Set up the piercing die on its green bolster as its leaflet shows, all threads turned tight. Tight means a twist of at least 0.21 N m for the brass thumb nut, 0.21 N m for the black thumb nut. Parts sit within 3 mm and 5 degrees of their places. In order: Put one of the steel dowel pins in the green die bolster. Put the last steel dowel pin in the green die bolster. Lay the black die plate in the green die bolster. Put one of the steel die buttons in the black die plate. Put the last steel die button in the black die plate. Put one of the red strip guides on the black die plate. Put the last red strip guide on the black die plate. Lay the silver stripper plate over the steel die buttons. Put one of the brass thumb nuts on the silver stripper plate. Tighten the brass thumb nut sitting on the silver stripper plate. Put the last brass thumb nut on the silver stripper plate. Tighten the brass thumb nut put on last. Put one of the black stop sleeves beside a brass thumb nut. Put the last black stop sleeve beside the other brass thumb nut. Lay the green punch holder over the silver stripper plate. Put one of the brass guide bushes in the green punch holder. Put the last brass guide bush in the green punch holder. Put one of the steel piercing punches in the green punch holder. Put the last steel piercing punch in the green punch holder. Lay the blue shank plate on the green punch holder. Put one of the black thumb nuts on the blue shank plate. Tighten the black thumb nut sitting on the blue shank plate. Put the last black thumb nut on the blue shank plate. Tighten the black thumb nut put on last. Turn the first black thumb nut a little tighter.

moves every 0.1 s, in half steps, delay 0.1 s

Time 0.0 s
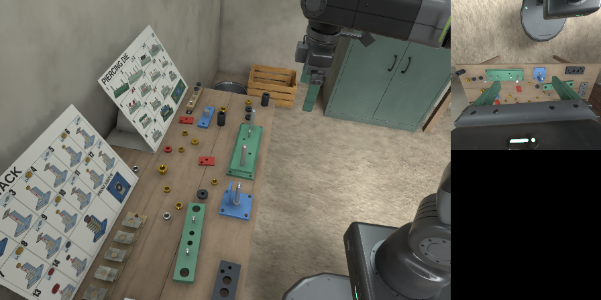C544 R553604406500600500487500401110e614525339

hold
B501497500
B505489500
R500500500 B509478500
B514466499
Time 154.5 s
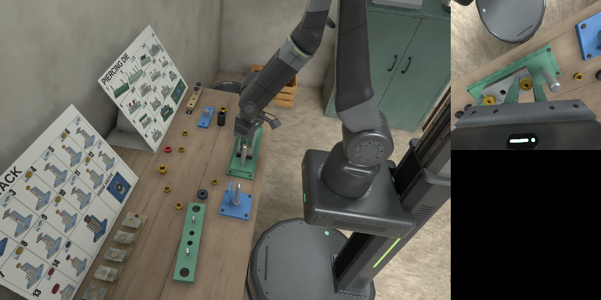C544 R527680437500600500435500424027e554536415

R499498506501614502500
R499498506501614502500
R499500506503616501500
R502500506503616501500
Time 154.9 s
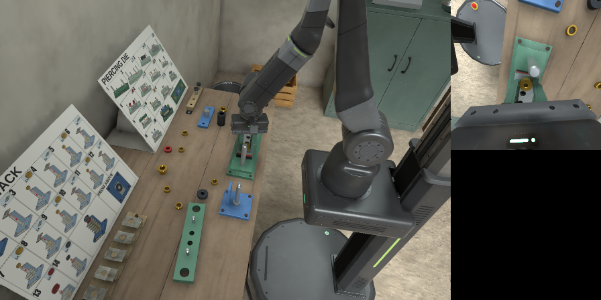C544 R526680437500600500401500489027e554536415

R502500506503614501500
R502500506501614502500
R503500505501612502500
R503498505503600501500
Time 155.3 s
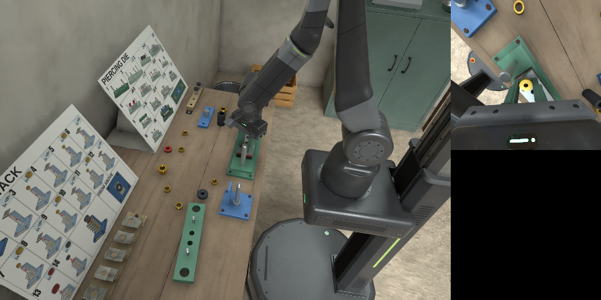C544 R526680437500600500434500575027e554536415

R505498504502580499510
R505498504502554499508
R505498504502528499500
R505498504502486499500
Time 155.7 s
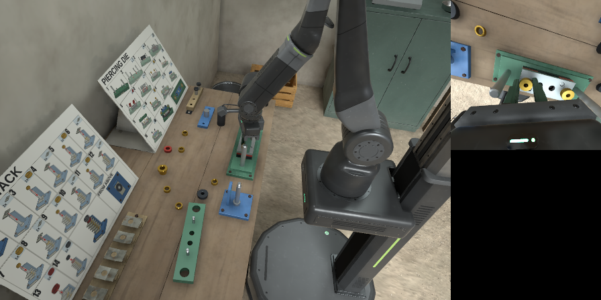C544 R526680437500600500489500599027e554536415

R504500502502446499500
R502500499500412500500
R502500499500390500500
R502498499500382500500
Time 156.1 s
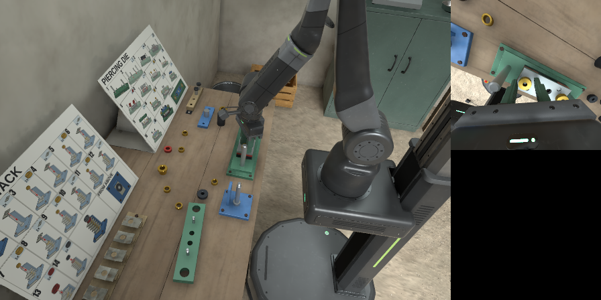C544 R526680438500600500457500590035e554536415

R502500499502382499500
R500500500500382500500
R500500500500380500500
R501498502500380500500
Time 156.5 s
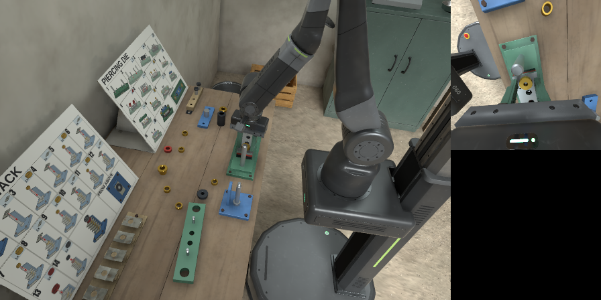C544 R526680438500600501406500534035e554536415

R502498499500382500500
R502498499500382500500
R502500499502382499500
R502500499502382499500
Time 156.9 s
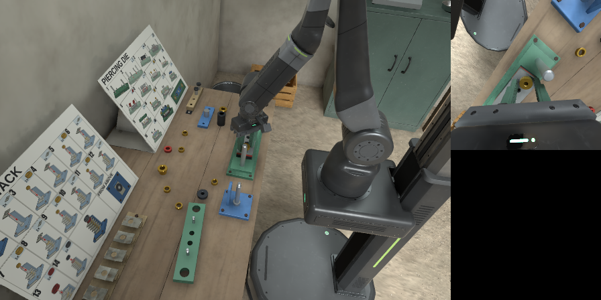C544 R526680438499600500420500439035e555536415

R502500499500380500500
R500498500500380500500
R500498500502382499500
R502500499502382499500
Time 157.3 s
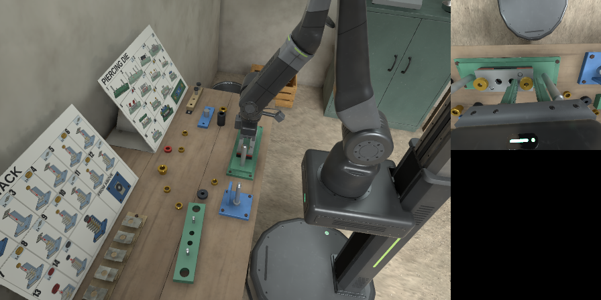C544 R526680438499600500497500400035e554536415

R503500501500382500500
R501500502500382500500
R500498500502380499500
R502498499502380499500
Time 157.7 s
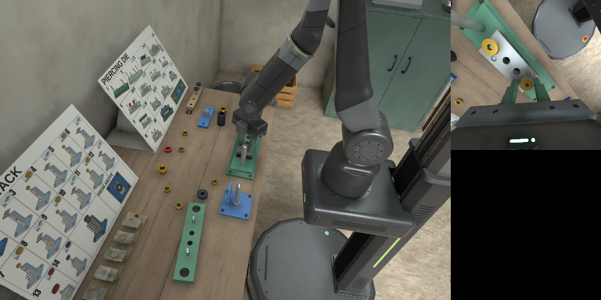C544 R526680438499600500575501434035e554536415

R502500499500382500500
R502500499500382500500
R500500500502384499500
R502498499502398499500
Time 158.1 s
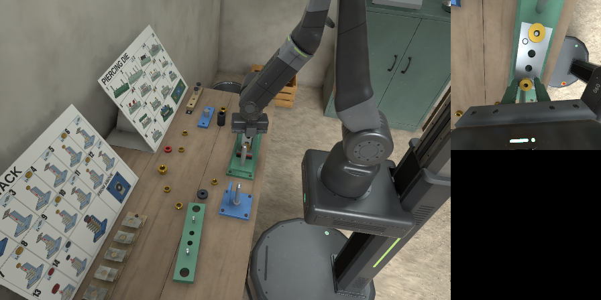C544 R526680438499600500599501517035e554536415

R502498499500418500465
R502498499500444500500
R500500500500466500500
hold
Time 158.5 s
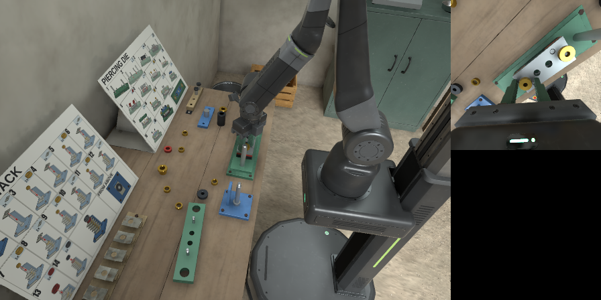C544 R526680438500600501570500571035e554536415

R503500501500496500500
hold
hold
hold
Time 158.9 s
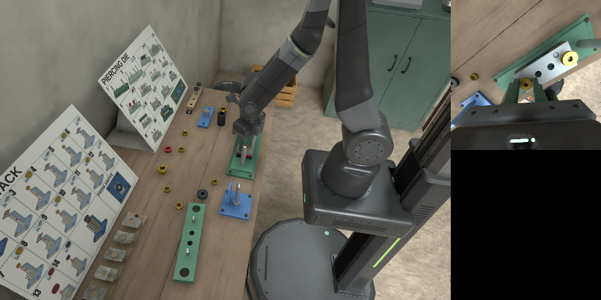C544 R526680438499600501565500576027e554536415

hold
R503500501500528500500
R503500501500558500500
R503500501500584500500
R503500501500600500500
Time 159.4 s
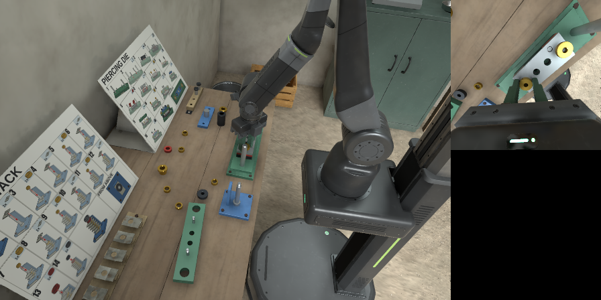C544 R526680438500600501584500555027e554536415

R503500501498608501500
R503500501498610501500
R500500500500610500500
R500500500501610502500
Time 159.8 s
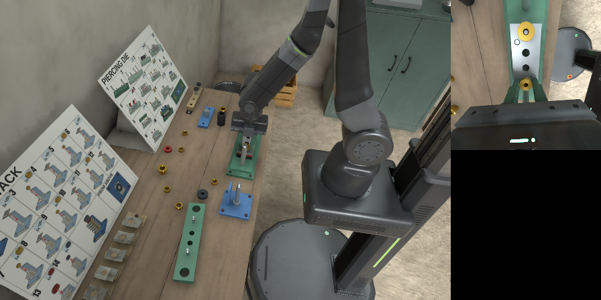C544 R526680438500600500597500478027e554536415

R500500500501608502500
R500500500500608500500
R500500500500610500500
R498500501501610502500
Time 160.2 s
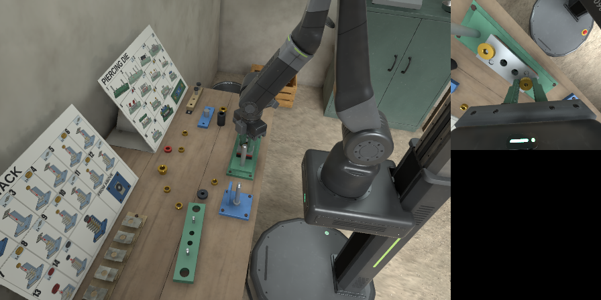C544 R527680438500600500551500414027e554536415

R498500501501610502500
R499500503501602502500
R499500503501564502500
hold
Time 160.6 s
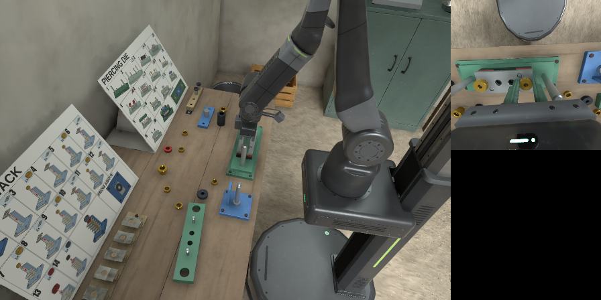C544 R527680437500600500483500401027e554536415

hold
hold
R499500503501522502500
R499500503501542502500
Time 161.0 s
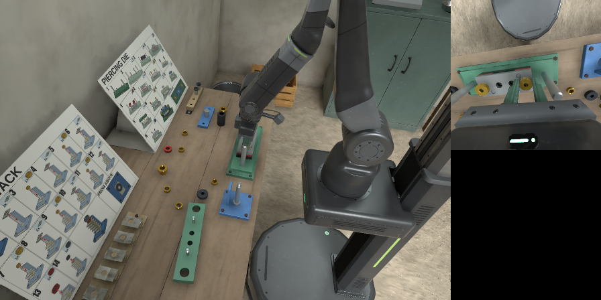C544 R527680437500600500474500404027e554536415

R499500503501550502500
R499500503500552500500
R499500503500552500500
R499500503500552500500
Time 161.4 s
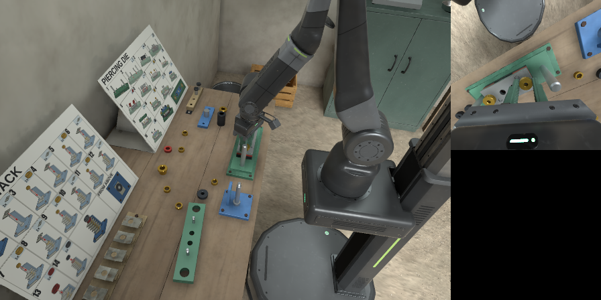C544 R526680438500600500438500421027e554536415

R501500502501550502500
R503500501501552502500
R503500501500552500500
R503500501500550500500
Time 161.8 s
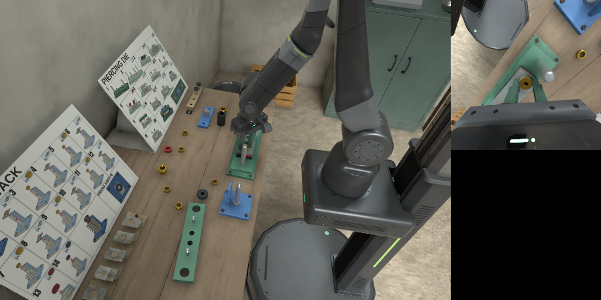C544 R526680438499600501416500445027e554536415

R502500499500496500500
hold
hold
hold
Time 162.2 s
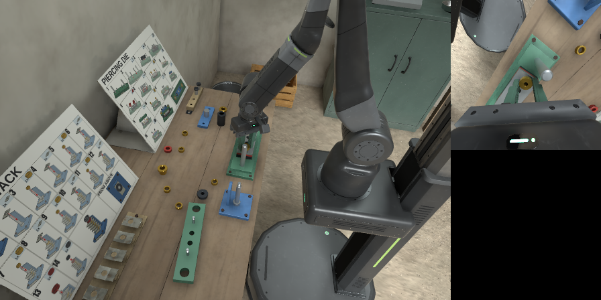C544 R526680438500600500412500452027e554536415

hold
R500498500500532500500
R500498500500566500500
R500500500500580500500
R502500499501580502500
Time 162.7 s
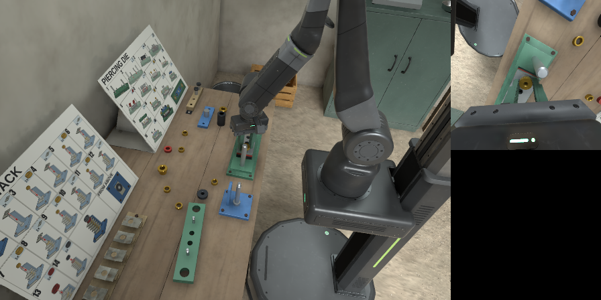C544 R526680438500600500406500467028e554536415

R500500500501580502500
R500498500498580501500
R500498500498582501500
R500498500501582502500
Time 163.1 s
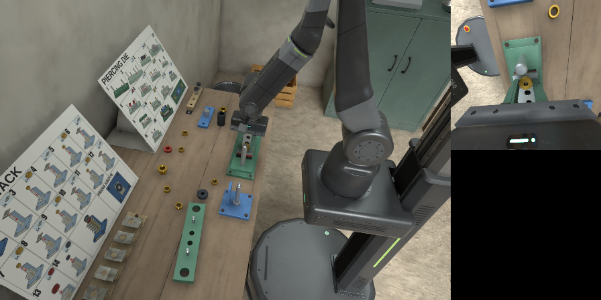C544 R526680438500600500405500532028e554536415

R499500498501582502500
R500500500501576502510
R500500500501548502507
hold
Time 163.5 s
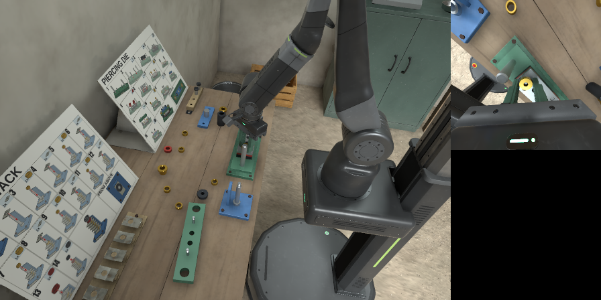C544 R526680438500600500434500575028e554536415

hold
hold
hold
R503496501
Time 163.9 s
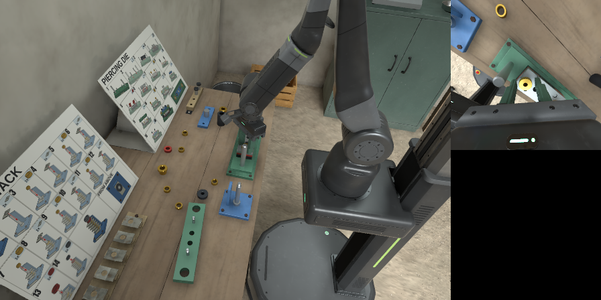C544 R526681438499600501445499583037e554536415

R501484502
R499470503500498500500
R495454515500486500500
R489448531500472500507
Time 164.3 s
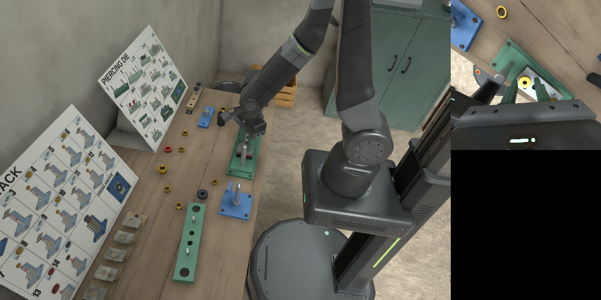C544 R526677438499600501445499583035e558535414

R479462549500456500500
R472484560499442498500
R471498566499438498500
R471502566500438500500
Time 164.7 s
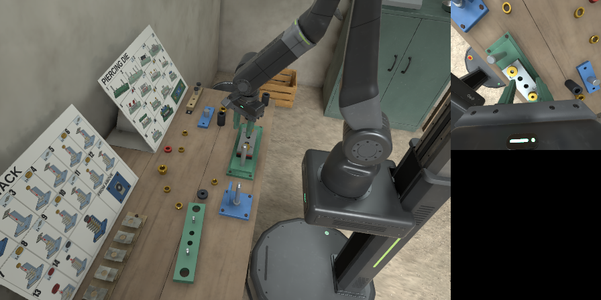C544 R522670448499600500422499562042e562533418

R472502568500436500500
R472502568500436500500
R471502566501436502500
R472500565503436501500
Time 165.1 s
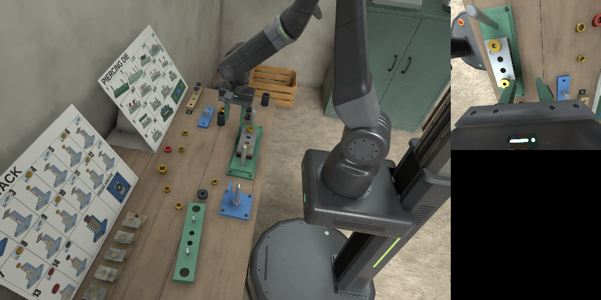C544 R515670462500600499402500520042e557537426

R472500565502438499500
R472504565500438500500
R475518561500442500500
R478530552501450502500
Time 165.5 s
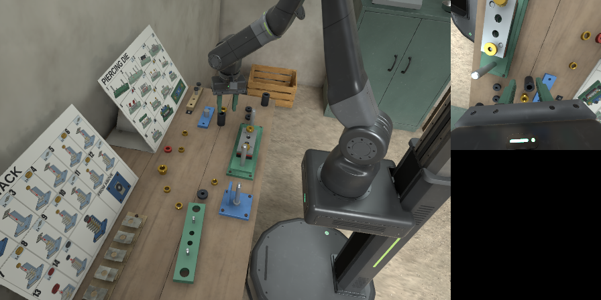C544 R509671477500600499404500473042e551542434

R487534532501470502500
R496530512503486501500
R501518502
R502506499500500500500
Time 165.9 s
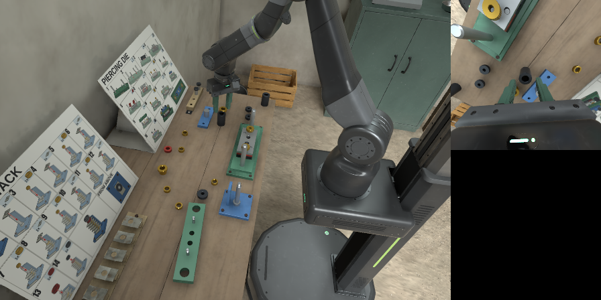C544 R506678485500600500413500450042e545548441

hold
hold
R502504496
R502514496
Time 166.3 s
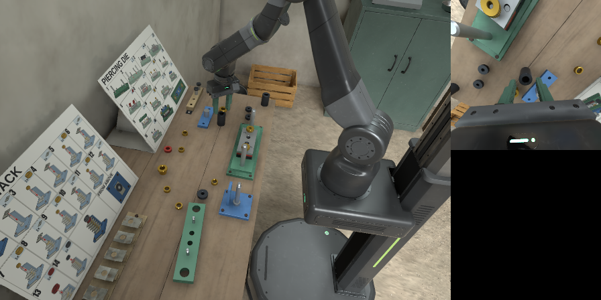C544 R506679485500600500414500450042e545548441

R502524499
R502530499
R503528498
R502518499
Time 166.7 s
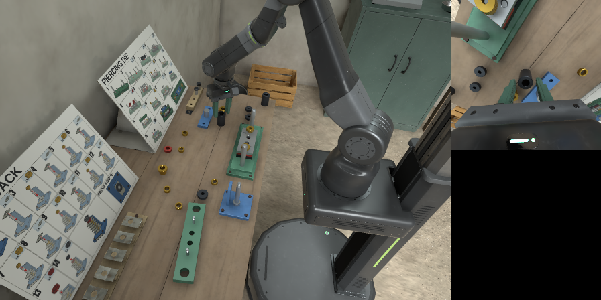C544 R506684485500600500413500450042e542551443

R502508499
hold
hold
R502498496502500499480
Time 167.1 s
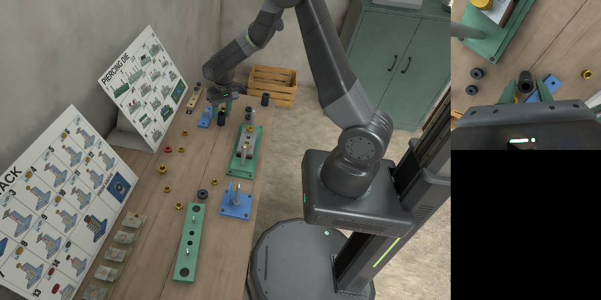C544 R506686485500600500413500450042e541552444

hold
hold
hold
hold
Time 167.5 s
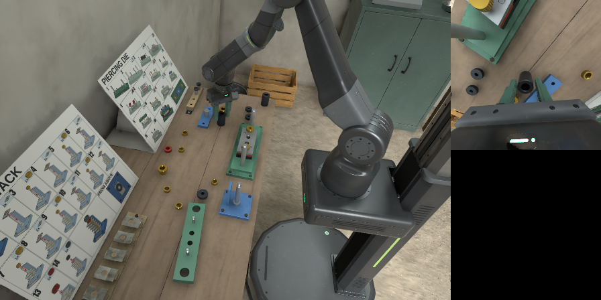C544 R506686485500600500414500450031e540552443

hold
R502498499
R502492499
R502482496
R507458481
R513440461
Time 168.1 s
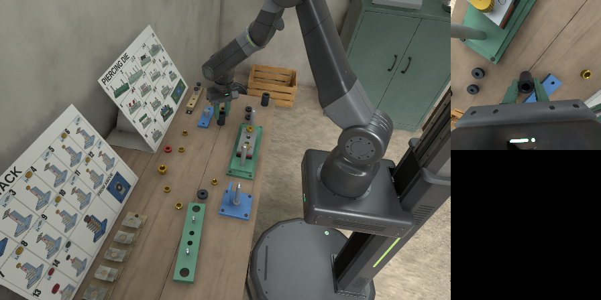C544 R506685484500600500413500450031e541551443

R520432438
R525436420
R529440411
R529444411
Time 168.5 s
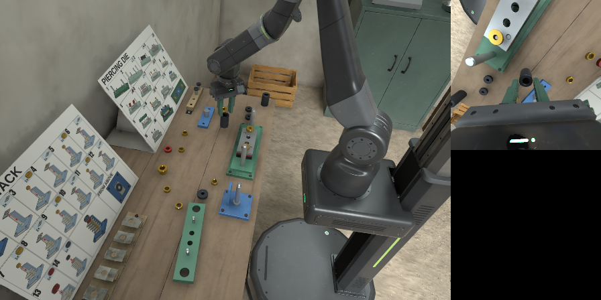C544 R509672473500600501413500450032e551541432

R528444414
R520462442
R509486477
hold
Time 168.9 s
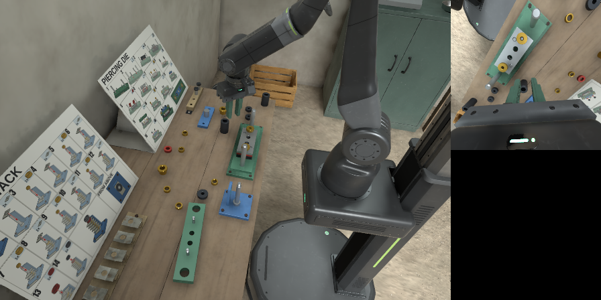C544 R515662457500600501414500450022e564533420

R500500500500500500520
R499504506
R495512518
R489526538
